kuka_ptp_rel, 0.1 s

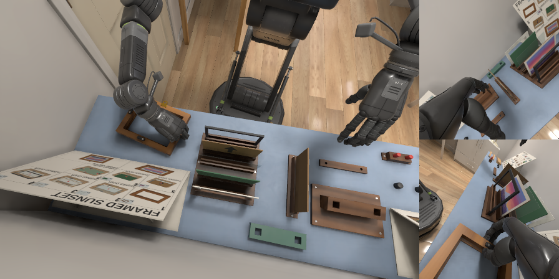R joints 55 37 -61 64 98 -68 -73, 519 -204 785, 0 0 -100, 8 100 0, 13, tips 14 33 124, 24 62 125, 7 62 125, -10 43 56, -22 42 50. L joints 36 51 -22 135 45 -102 47, 399 246 992, 0 0 -100, -100 0 0, 96, tips 15 12 123, 21 -106 124, 4 -106 125, -13 -107 122, -28 -104 102. Torso joints 308. Base. Camera 735 -5 1446, -33 -12 -94, -35 94 1

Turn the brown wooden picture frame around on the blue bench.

R: PTP_REL {A1 0.57, A2 -0.65, A3 -0.53, A4 -1.21, A5 0.80, A6 -1.72, A7 -3.35}
R: GRIP(0.0)
L: PTP_REL {A1 -0.07, A2 0.01, A3 -0.02, A4 0.00, A5 -0.05, A6 0.06, A7 0.00}
